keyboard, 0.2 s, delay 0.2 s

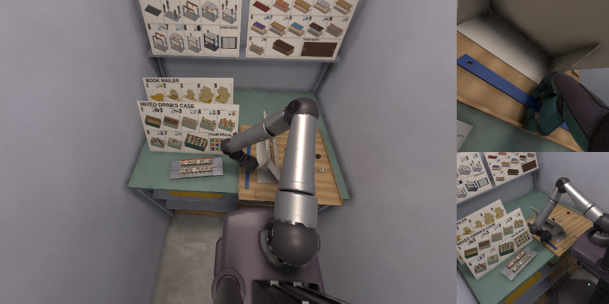R 112 835 433, -1 100 0, 99 1 -11, 12, tips 17 26 107, 18 63 108, 7 43 75, -10 40 66, -22 39 60. Base. Head 3 57. Camera 842, 0 84 54, 100 0 0

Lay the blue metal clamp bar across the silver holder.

> x12 thumb 0 3 0 index 0 -2 -1 middle 0 0 -1 ring 0 0 -1 little 0 0 -1
